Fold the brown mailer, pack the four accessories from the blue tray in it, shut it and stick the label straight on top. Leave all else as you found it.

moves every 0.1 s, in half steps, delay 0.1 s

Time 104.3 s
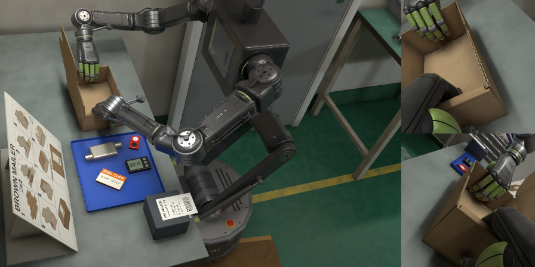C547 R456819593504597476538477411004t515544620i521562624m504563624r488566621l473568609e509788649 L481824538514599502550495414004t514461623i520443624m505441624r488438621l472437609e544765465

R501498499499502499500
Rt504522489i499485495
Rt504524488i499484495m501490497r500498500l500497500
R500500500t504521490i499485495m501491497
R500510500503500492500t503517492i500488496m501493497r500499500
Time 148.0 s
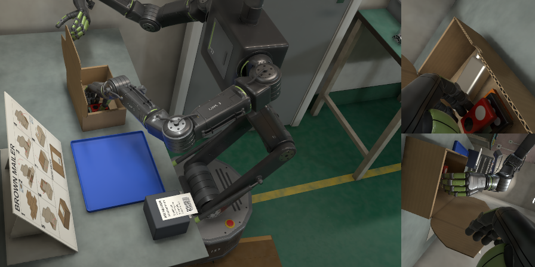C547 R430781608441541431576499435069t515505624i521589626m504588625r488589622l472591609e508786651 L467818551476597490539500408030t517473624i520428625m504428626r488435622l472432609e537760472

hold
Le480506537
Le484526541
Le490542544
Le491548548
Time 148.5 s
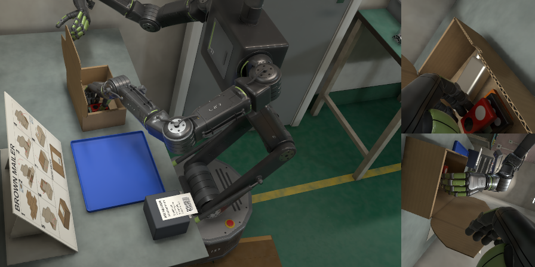C547 R430781608441541431576499435069t515505624i521589626m504588625r488589622l472591609e508786651 L467818551476597490539500408030t517473624i520428625m504428626r488435622l472432609e538765473

Le492548552
Le490542552
hold
Lt499491498
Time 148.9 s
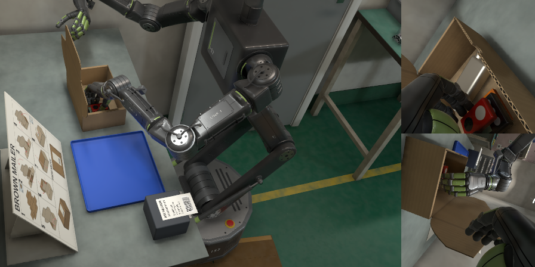C547 R430781608441541431576499435069t515505624i521589626m504588625r488589622l472591609e508785651 L467818551476597490539500408030t517473624i520428625m504428626r488435622l472432609e541773475

hold
hold
Lt500494499i500503500m500503499
Lt500498500i500501500m500501500
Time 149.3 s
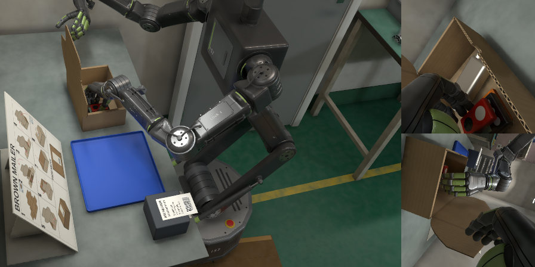C547 R430781608441541431576499435069t515505624i521589626m504588625r488589622l472591609e507786651 L467818551476597490539500408030t516473624i520428625m504428626r488435622l472432609e541774475

Lt500501500i500499500m500499500r500499500l500499500
Lt500503500i500497500m500496500r500496500l500496500
Lt500506500i500494500m500494500r500493500l500493500
Lt500512500i500491500m500492500r500489500l501489500
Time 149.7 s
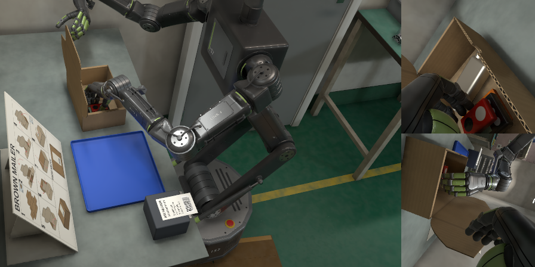C547 R430781608441541431576499435069t515505624i521589626m504588625r488589622l472591609e507786651 L467818551476597490539500408035t516475624i520426625m504426626r488432622l472430609e541774475

Li500495500m500495500r500488500l501491500
L503502497t499507500i501498500l500493500
Ll500496500
hold
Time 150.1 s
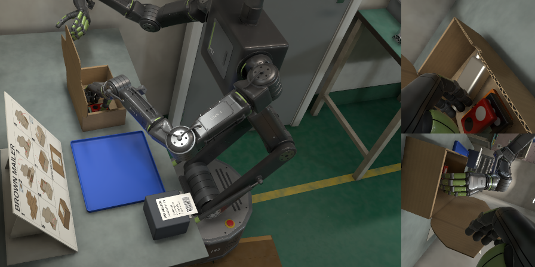C547 R430781608441541431576499435069t515505624i521589626m504588625r488589622l472591609e507786651 L467818551476597490539500408052t515486624i521419626m504419626r488420622l473418609e541774475

L503494497l500499500
R503502500 L504468496
R501502501503500500500 L509438492
L519420482500502503500
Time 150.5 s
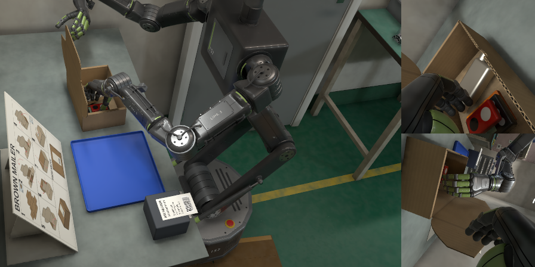C547 R430781608441542431576500435069t515505624i521589626m504588625r488589622l472591609e507785651 L467811551476597490539500408052t515487624i521419626m504419626r488419622l473417609e540771474

L531416469498504510500
R503500497 L547428448497510523500
L559444428494516534500
L566454419494520540500
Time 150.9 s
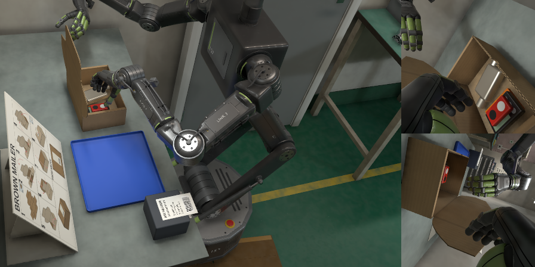C547 R430781608441542431576500435069t515505624i521589626m504588625r488589622l472591609e507785651 L476795541460591489533503405052t515487624i521419626m504419626r488419622l473417609e549766460

L562460414493522544500
L539468411494524548500
L511478411492526549500t500507500i500493500m500493500r500493500l500493500
L478488412491526551500t500508500i500492500m500492500r500491500l500491499
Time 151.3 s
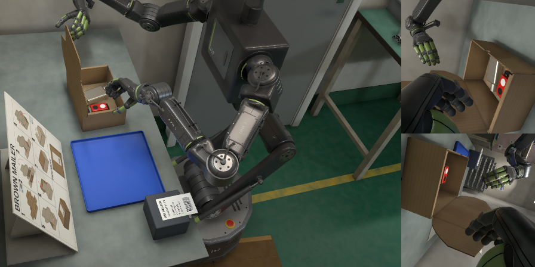C547 R430781608441542431576500435069t515505624i521589626m504588625r488589622l472591609e507785651 L484786524430571494514505401054t515488624i521418626m504418626r488418622l472415609e573762445

L456496412491526551500e513480490
L454500422491522545500t500504500
L462500436493516535500
L479504462496510518500
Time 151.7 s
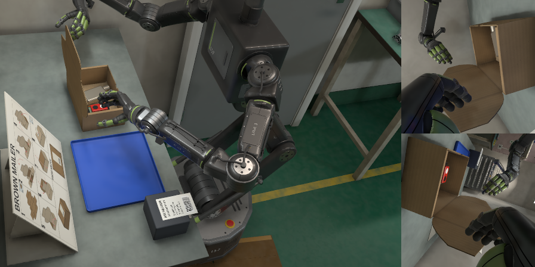C547 R429781608441542431576500435069t515505624i521589626m504588625r488589622l472591609e507785651 L474783509411545502498501400068t515495624i521412626m504412626r488410622l473411609e581759441

hold
hold
hold
R508502453500496500500 L470506524500506500500
